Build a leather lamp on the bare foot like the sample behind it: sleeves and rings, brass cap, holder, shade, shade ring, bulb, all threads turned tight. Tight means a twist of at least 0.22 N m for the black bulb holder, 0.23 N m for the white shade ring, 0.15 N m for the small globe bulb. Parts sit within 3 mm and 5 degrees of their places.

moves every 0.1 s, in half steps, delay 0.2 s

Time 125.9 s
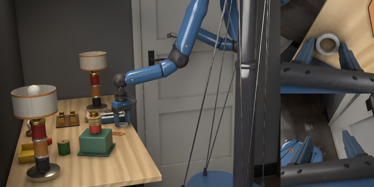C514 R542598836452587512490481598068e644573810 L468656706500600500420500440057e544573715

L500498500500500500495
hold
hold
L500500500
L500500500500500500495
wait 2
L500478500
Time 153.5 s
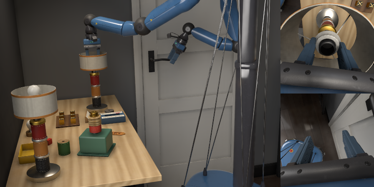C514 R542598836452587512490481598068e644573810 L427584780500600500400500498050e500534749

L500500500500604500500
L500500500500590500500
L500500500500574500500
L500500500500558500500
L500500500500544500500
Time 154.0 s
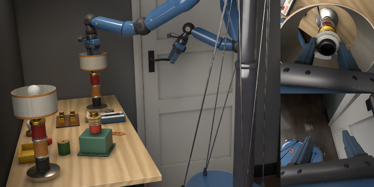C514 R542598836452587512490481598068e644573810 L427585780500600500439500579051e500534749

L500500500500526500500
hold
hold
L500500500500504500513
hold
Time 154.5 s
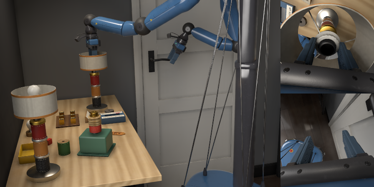C514 R542598836452587512490481598068e644573810 L427585780500600500461500592051e500534749

hold
hold
hold
hold
hold
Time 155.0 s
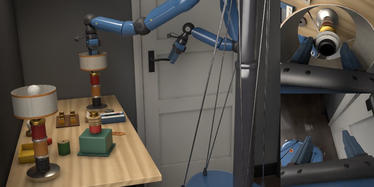C514 R542598836452587512490481598068e644573810 L427585780500600500463500593064e500533749

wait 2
L500478500
L500454500
L500432500501498502500
L501424498502494507500
L499434489509480521500
L497448479516466533500
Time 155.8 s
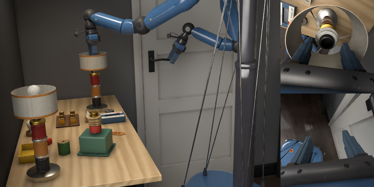C514 R542598836452587512490481598068e644573810 L427576780499600500462499593064e499532749

L499462465519450532500
L502476451521430524500
L507488442525416515500
L507494440527414509500
L509500440528414505500
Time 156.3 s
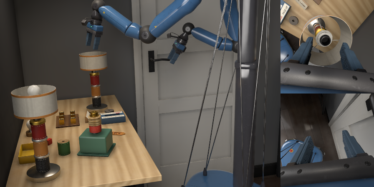C514 R542598836452587512490481598068e644573810 L426562772473596508432475569064e507546743

L509506440531414502500
L510516438533414500500
L512530439531416500500
L514548438532416496500
L514564440533416494500
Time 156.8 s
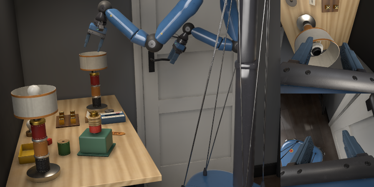C514 R542598836452587512490481598068e644573810 L429563755461592508408463487064e514555734

L513576441531416492500
L513584443529420491500
L512588445525426490500
L513592450523430490500
L512594455521436489500
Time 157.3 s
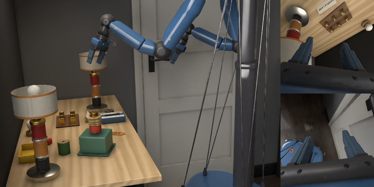C514 R542598836452587512490481598068e644573810 L432581739462593504447482417064e524564726

L511594457517440490500
L512582464513450491500
L509560475510464492500
L504536486505478495500
L502514494
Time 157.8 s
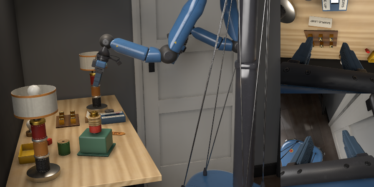C514 R542598835452587512490481598068e644573810 L435607726471596501503502400064e530568721

hold
hold
L500498500500500500500
L500498500 B501501500
B505506500
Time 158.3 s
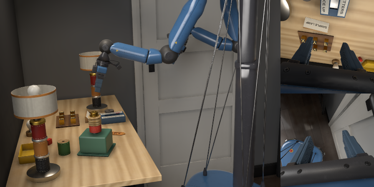C514 R542598836452587512490481598068e644573810 L436612724473596501513505401064e531568720

B510513500
B516520501
B521525501
B525530501
B529535501
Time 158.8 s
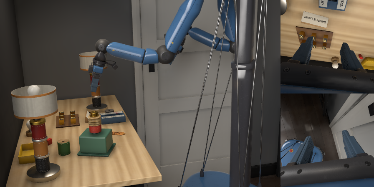C514 R536598832451586512490481598068e638573807 L429611721472596501513504401064e525568717

B532539501
B534541501
B535543501
B536545502
B537545502
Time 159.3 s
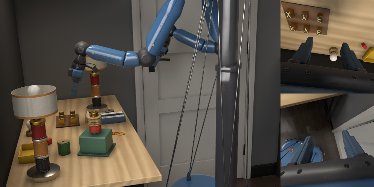C514 R510598819451587512490481598068e615573795 L404611707473596501513505401064e502568705

B536543501
B534541501
B532539501
B529535501
B525531501
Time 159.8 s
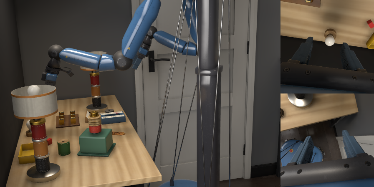C514 R481598804452587512489481598068e586573781 L376612692473596501514505401064e474568690

B520525501
B516519501
B511513501
B506507500
hold
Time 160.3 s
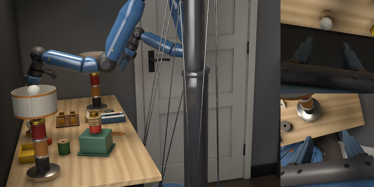C514 R464598795452587511489481597068e567573772 L359612682473596501514505401064e455568681

hold
hold
hold
hold
hold
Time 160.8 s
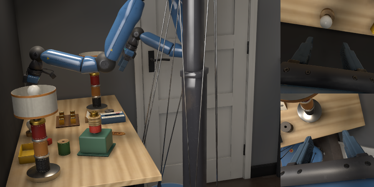C514 R464598796451587511489481598068e565573771 L359611683472596500514505401064e453568680

R498504499 L498506499
R502516501e500516500 L502516501e500516500
R504532501e500534500 L504530501e500534500
R502544501e502542501 L502544501e500542500
R498548499e502540499 L498548499e500540500
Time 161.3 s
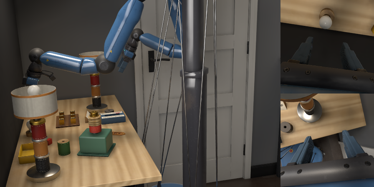C514 R463601795452587511489481598068e565574771 L358615682473596501514505401064e453569680

R498546499e502538501 L498546499e500540500
R500540500e500540500 L500540500e500540500
R500534500e498542499 L500534500e500540500
R502524501e496542501 L502524501e498538499
hold
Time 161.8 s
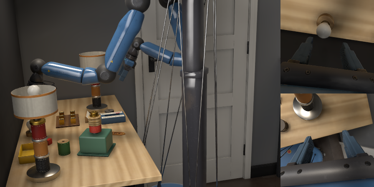C514 R463614795452587511489481598068e566586771 L358627682473596501514505401064e454581680

hold
hold
hold
hold
L497504503500500494500
L495510505499500487500
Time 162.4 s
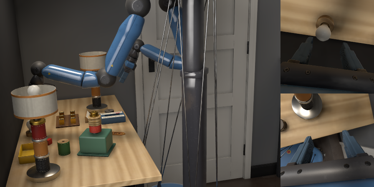C514 R463616795451587511489481598068e565591771 L358629682473596501514505401064e453586680

L492516508499500481500
L491520512500500475500
L488524513501502471500
L491530512499502473500
L496540507500500484500
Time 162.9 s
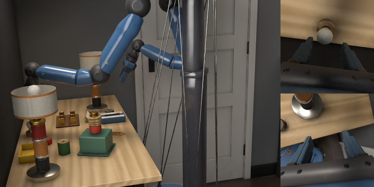C514 R463616795451587511489481598068e565591771 L357633684486599500515502401064e444580681

R500500500 L499548502500500494500
L502540501
L500524500
L500512500
L500504500
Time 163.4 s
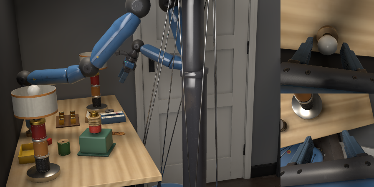C514 R463616795451587511489481598068e565591771 L355644686501600500514500401064e434572682

hold
L502500501500500500497
hold
hold
L500500500500500500497
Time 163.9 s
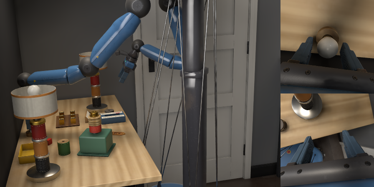C514 R463616795451587511489481598068e565591771 L355645686500600500514500401064e434572682

hold
L500498500500500500497
hold
L501500498500500500497
hold
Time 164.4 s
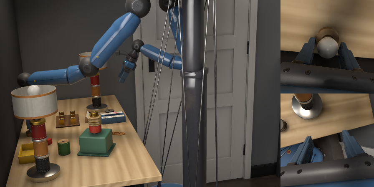C514 R463616795451587511489481598068e565591771 L355645686500600500514500401055e434572682

L500500500500500500497
hold
L500498500500500500497
L500498500
L500500500500500500497
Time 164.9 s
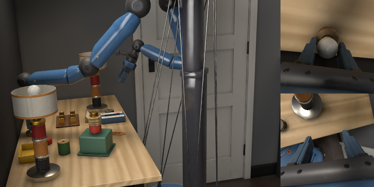C514 R463616795451587511489481598068e565591771 L355645686500600500514500401049e434572682

hold
L500500500500500500497
hold
L500500500500500500497
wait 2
L500480500
L501456502501498502500
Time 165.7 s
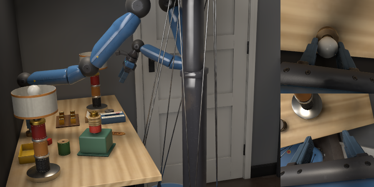C514 R463616795451587511489481598068e565591771 L355645686500600500514500401043e434572682

L501434513503494505500
L499420527504486509500
L501416544509476515500
L501418558511470520500
L502420565513466520500
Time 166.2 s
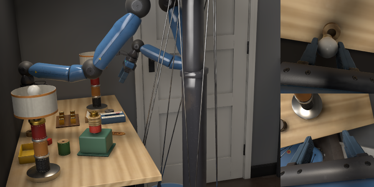C514 R463616795451587511489481598068e565591771 L355629690494600502522503402043e437575683

L501420566516464519500
L503420569516464517500
L502424571517466515500
L502426571520464511500
L504426573522464510500
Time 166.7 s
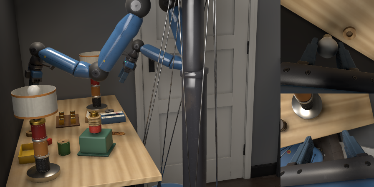C514 R463616795451587511489481598068e565591771 L356607708474596511550523416043e444580688

L505428576523464508500
L506430578524462504500
L506434580523460500500
L505438582523460498500
L507442583524460496500
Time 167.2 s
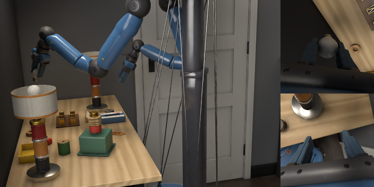C514 R463616795451587511489481598068e565591771 L358587730462591519573542446043e443578695

L509446585525460492500
L510452587526460488500
L512456588525458484500
L512458588522458481500
L510460587520460480500
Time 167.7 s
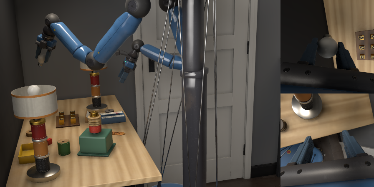C514 R463616795451587511489481598068e565591771 L360572753461589524590543489043e439570708

L511462585518458478500
L513462584516458477500
L514462580511460474500
L512464573505462472500
L511472553500472477500
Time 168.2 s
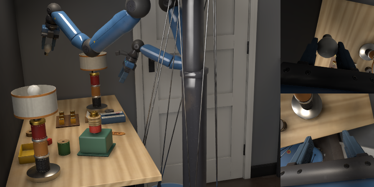C514 R463616795451587511489481598068e565591771 L364561778470592525593521532043e434556723

L509482529496484482500
L505490512497492489500
hold
hold
hold
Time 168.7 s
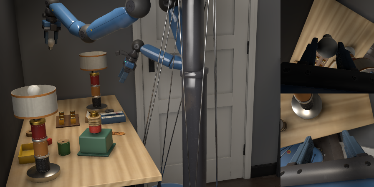C514 R463616795451587511489481598068e565591771 L366556788483597519587506549043e430539732

B499499500
L499500502 B497497503
B493492507
B489487513
B484482518
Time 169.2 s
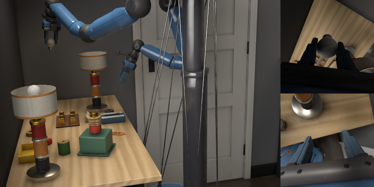C514 R463616795452587511488481597068e566591771 L366556787483597519587506549043e430539732

B480478522
B477473526
B474469530
B471467533
B470465535
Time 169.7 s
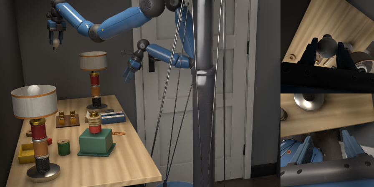C514 R472616796451587507480481596068e575591780 L376556780481597517582506556043e442539731

B469463536
B468462537
B468463537
B469463537
B470465535
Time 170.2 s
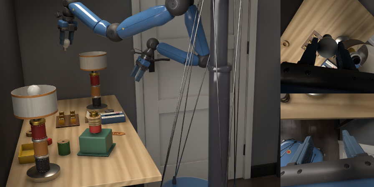C514 R486616800450587500467481592068e589591797 L393556770479597515574506567043e465539731

B472467532
B474471529
B477474526
B481478522
B485483518
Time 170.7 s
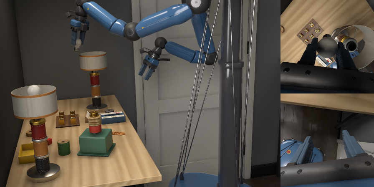C514 R498616804450587494455481587068e601591815 L409556764477597512565506576043e486539733

B489488513
B494493507
hold
hold
hold
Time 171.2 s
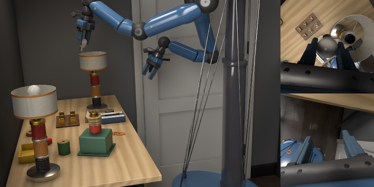C514 R502616807451587491451481585068e605591824 L416556762476597510561507579043e496539736

hold
hold
hold
hold
hold
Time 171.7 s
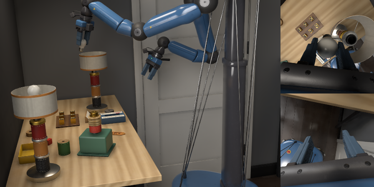C514 R502616806451587491451481585068e605591824 L415556761476597510561506579043e496539735

L499500498
hold
L503502505
L511508520
L518516536
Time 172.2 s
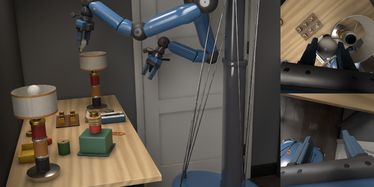C514 R502616806451587491451481585068e605591824 L415556761476597510561506579043e496539735

L522522549
L528526557497500495500
L531528556495500488500
L529526549492502483500
L524518535490502477500
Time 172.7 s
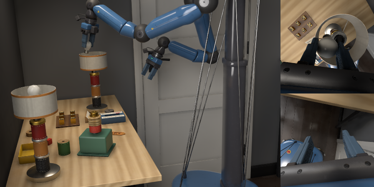C514 R502616806451587491451481585068e605591824 L421562773479597509561506579043e499542741

L517512521490500475500
L511516507493500480500
L506520500495500486500
L502518499
L500516500
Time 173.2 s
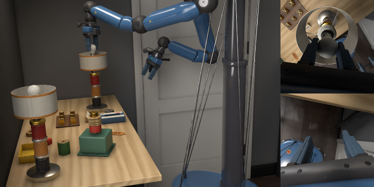C514 R502616806451587491451481585068e605591824 L426568780499600501562500578043e498531748

L500518500
L500518500
L500520500
L500518500
hold
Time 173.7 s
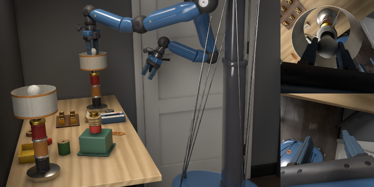C514 R502616806451587491451481585068e605591824 L427573780500600500562500578043e498531747

hold
hold
L498504501500546500500
L498504501500592500500
L498504501500608500500
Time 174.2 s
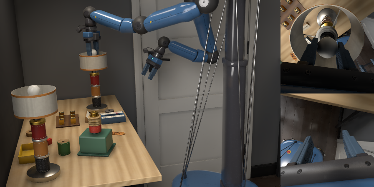C514 R502616806451587491451481585068e605591824 L427574780500600500566500575043e498532747

L498504501500608500500
L499504502500608500500
L499504502500610500500
L499504502500610500500
L499502502500610500500
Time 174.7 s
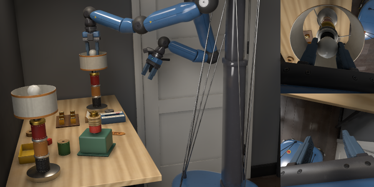C514 R502616806451587491451481585068e605591824 L427574779500600500599500484043e498532747

L499502502500610500500
L499502502500608500500
L499502502500608500500
L499502502500608500500
L499502502500608500500
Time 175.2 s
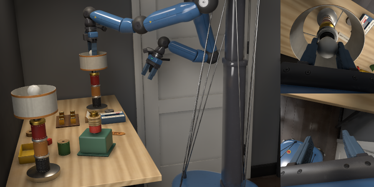C514 R502616806451587491451481585068e605591824 L427574780500600500536500407043e498532747

L499502502500608500500
L502502501500608500500
L502502501500608500500
L500502500500608500500
L500500500500608500500
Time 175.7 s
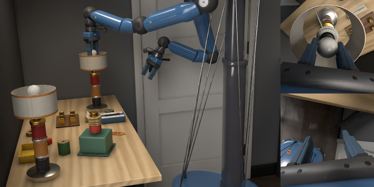C514 R502616806451587491451481585068e605591824 L427575780500600500430500429043e498532748

L500500500500608500500
L500500500500608500500
L500500500500608500500
L500500500500608500500
L500500500500608500500
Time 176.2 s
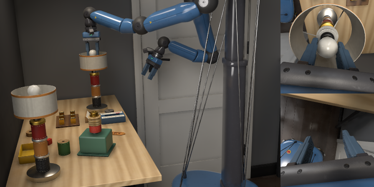C514 R502616806451587491451481585068e605591824 L427575780500600500401500514043e498532747

L500500500500608500500
L498500499500608500500
L498500499500608500500
L498500499500608500500
L498500499500600500511
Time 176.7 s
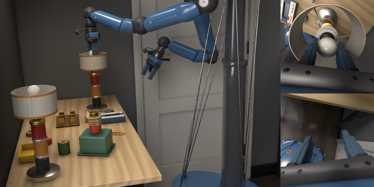C514 R502616806451587491451481585068e605591824 L427575780500600500472500596043e498532747

L498500499500562500500
hold
hold
hold
hold
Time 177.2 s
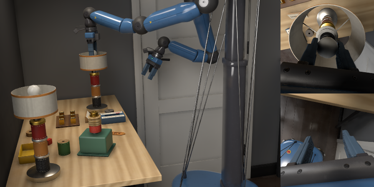C514 R502616806451587491451481585068e605591824 L427575780500600500520500598043e498532747

hold
hold
hold
hold
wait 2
L502498501
